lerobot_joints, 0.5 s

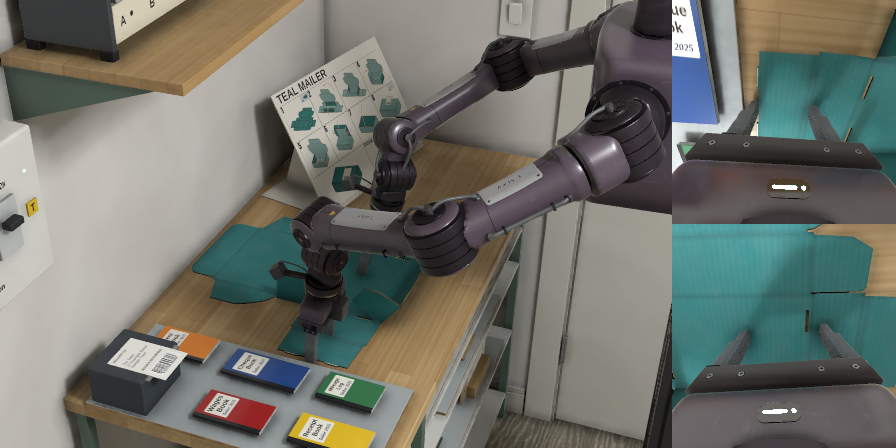R joints 63 22 -90 71 -61 -30 132, 546 -90 17, 24 -1 -97, -3 -100 0, 100. L joints 62 33 -84 64 -65 -16 111, 553 215 14, 8 -5 -100, -8 -100 4, 72. Torso joints 850. Base. Camera 48 1624 1199, 27 -81 -53, -95 -31 -1
{"right_j1.pos": 62.7, "right_j2.pos": 22.4, "right_j3.pos": -89.7, "right_j4.pos": 71.5, "right_j5.pos": -60.6, "right_j6.pos": -30.1, "right_j7.pos": 132.4, "right_grip.pos": 91, "left_j1.pos": 62.0, "left_j2.pos": 33.4, "left_j3.pos": -83.7, "left_j4.pos": 64.4, "left_j5.pos": -65.4, "left_j6.pos": -16.3, "left_j7.pos": 110.7, "left_grip.pos": 65, "t1.pos": 849.7, "forward.pos": 0.0, "left.pos": 0.0, "turn_left.pos": 0.0}

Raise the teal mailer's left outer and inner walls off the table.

{"right_j1.pos": 61.9, "right_j2.pos": 21.9, "right_j3.pos": -90.6, "right_j4.pos": 70.0, "right_j5.pos": -58.9, "right_j6.pos": -29.4, "right_j7.pos": 130.4, "right_grip.pos": 91, "left_j1.pos": 63.0, "left_j2.pos": 33.9, "left_j3.pos": -82.2, "left_j4.pos": 67.3, "left_j5.pos": -67.8, "left_j6.pos": -16.0, "left_j7.pos": 112.7, "left_grip.pos": 64, "t1.pos": 848.6, "forward.pos": 0.0, "left.pos": -0.1, "turn_left.pos": 0.0}
